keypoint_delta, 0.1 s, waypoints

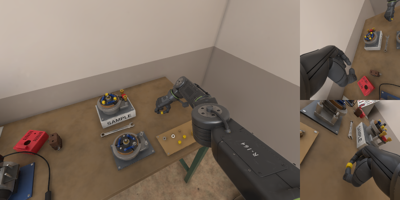R 64 567 502, -1 100 5, -100 0 -9, 1, tips 16 28 90, 16 46 92, 5 38 53, -8 36 47, -18 35 43. L -441 234 269, 0 100 0, -28 0 -96, 4, tips 15 -27 91, 15 -51 91, 6 -36 63, -8 -34 55, -18 -33 50. Base. Camera 600, 0 68 73, 100 0 0

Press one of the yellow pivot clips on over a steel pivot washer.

R500507500495499498504499499t501504499i501494496m500499501r500500500l500500500 L500500500498499496501499504t500500500i500500500m500500500r500500500l500500500 B500500500
